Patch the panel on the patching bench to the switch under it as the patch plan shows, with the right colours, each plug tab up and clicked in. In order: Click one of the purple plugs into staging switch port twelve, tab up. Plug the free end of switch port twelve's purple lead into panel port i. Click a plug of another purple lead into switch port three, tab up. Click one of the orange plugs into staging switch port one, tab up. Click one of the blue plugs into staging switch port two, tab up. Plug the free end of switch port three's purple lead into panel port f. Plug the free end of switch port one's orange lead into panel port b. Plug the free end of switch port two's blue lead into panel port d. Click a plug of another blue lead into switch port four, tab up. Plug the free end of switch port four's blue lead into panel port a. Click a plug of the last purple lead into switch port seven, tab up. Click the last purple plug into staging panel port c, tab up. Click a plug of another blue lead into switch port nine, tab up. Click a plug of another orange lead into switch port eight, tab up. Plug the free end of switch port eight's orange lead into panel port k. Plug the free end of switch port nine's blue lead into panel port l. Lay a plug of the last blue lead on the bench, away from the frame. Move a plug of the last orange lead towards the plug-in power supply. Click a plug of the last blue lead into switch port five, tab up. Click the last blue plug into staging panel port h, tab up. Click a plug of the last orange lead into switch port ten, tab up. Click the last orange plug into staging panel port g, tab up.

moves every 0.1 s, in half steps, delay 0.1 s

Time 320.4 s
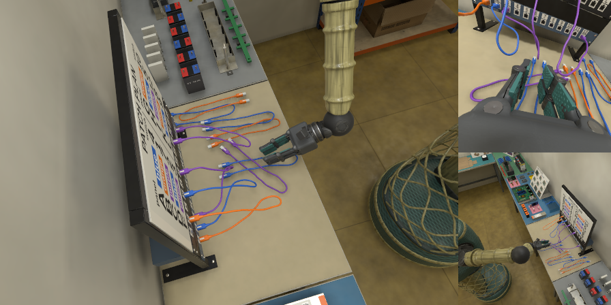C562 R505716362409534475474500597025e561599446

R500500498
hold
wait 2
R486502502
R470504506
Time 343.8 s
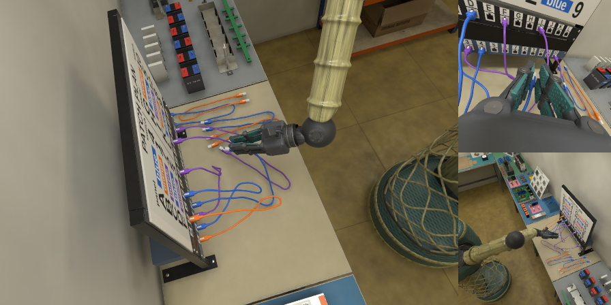C562 R484688358407536507508500600013e567580430

R498438424500478500500
R490456398500474500500e508482468
R486464386500472500500e500490458
R484472384500472500500e494498452
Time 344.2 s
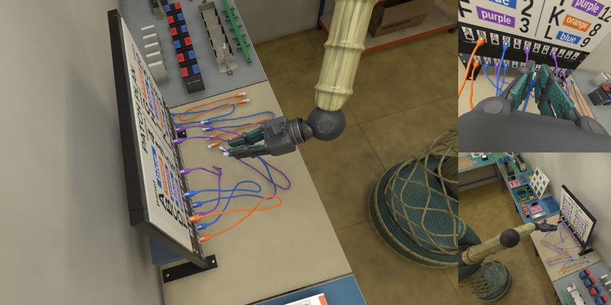C562 R484673340407536491490499599013e572572427

R484482384498476500500e490506446
R482506384498482500500e482520426
R480524384500490500500
R476534396
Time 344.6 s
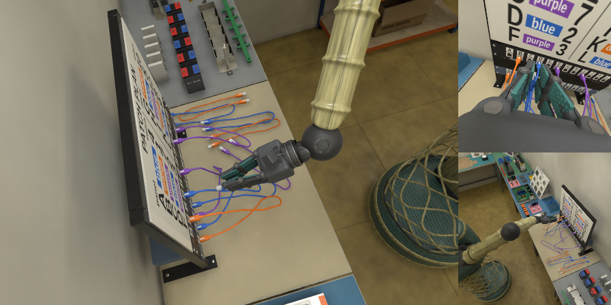C562 R480670319410536478476500597013e570573416

R472536416
R464530444
R458522468
R466512482
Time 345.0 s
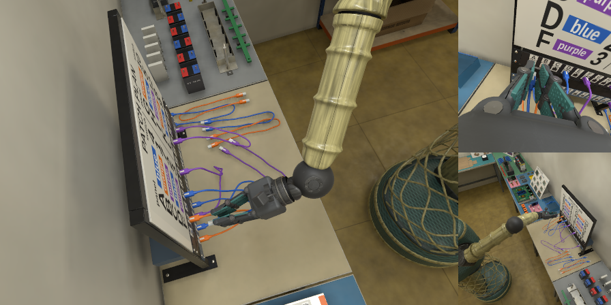C562 R474677301410537477475499597013e565581399

R480508490
R490502496e498504492
R496502500e500500496
hold
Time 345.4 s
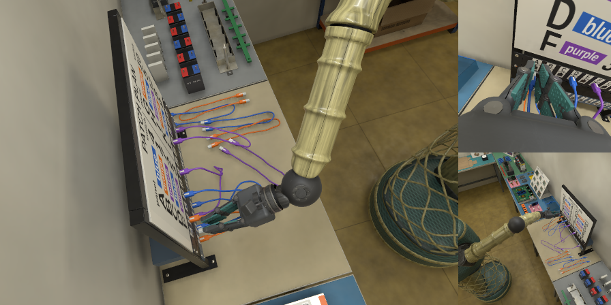C562 R468679298410536476474500597013e564585396

hold
hold
R500500502
hold
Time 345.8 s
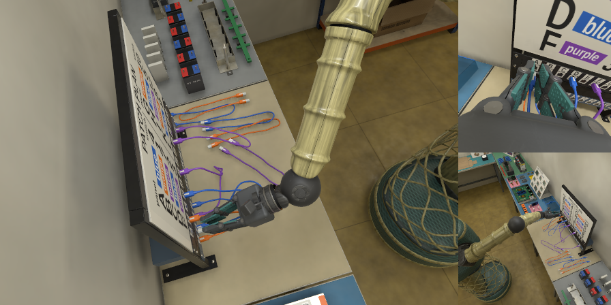C562 R468679298410536476474500597013e564585396

hold
hold
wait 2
R502498496
hold
